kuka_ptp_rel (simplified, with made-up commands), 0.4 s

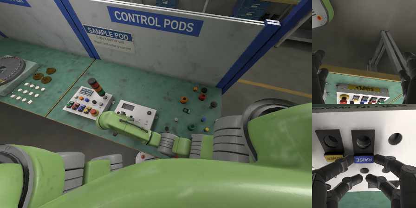R joints -61 3 29 80 102 144 114, 359 138 76, 30 -16 -94, 47 88 0, 30, tips 19 -23 146, 18 23 146, -18 10 142, -18 -10 142. L joints 91 -15 63 66 96 -165 -113, 151 576 124, 31 -9 -95, 28 96 0, 126, tips 18 74 147, 18 -74 147, -18 -74 147, -18 74 147. Torso joints 733. Base. Head -10 62. Camera 94 -8 760, 46 -8 -88, -18 -98 0

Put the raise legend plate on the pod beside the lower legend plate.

R: PTP_REL {A1 -0.04, A2 -0.02, A3 0.03, A4 0.00, A5 -0.04, A6 0.05, A7 -0.02}
R: GRIP(34.3)
R: SET_thumb({thumb_x 0.0, thumb_y -10.0, thumb_z 2.4})
R: SET_index({index_x 0.0, index_y 12.7, index_z 3.2})
R: SET_middle({middle_x 0.0, middle_y 2.8, middle_z 0.1})
R: SET_ring({ring_x 0.0, ring_y -2.8, ring_z 0.1})
